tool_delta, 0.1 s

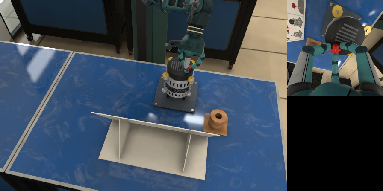R 173 769 771, 0 100 0, 35 0 94, 28, tips 0 -21 151, 21 12 152, -19 11 152. Base. Camera 981, -1 78 63, 100 1 0

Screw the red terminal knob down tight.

R501500500500500443499t500499500i499500500m502499499 B500500500
